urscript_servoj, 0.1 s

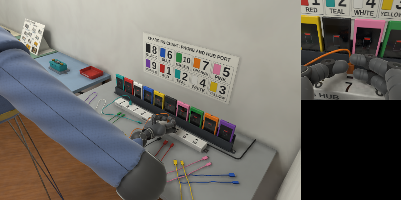R joints 33 59 -90 104 50 -20 145, 765 -333 923, 97 18 -18, 18 -98 -1, 5, tips 0 -16 158, 15 7 161, -15 15 160. Torso joints 911. Base. Camera 39 -950 1661, 58 61 -54, 73 -69 1
servoj([0.5721, 1.0231, -1.5661, 1.8105, 0.8691, -0.3548, 2.5254])
rq_move(247)
set_thumb([0.000, -0.016, 0.158])
set_index([0.015, 0.007, 0.161])
set_middle([-0.015, 0.015, 0.160])
set_torso([0.911])
set_base([0.000, 0.000, 0.0000])

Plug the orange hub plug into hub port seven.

servoj([0.5709, 1.0201, -1.5671, 1.8016, 0.8646, -0.3477, 2.5230])
rq_move(255)
set_thumb([0.000, -0.006, 0.152])
set_index([0.015, -0.002, 0.155])
set_middle([-0.015, 0.005, 0.156])
set_base([0.000, 0.000, -0.0003])
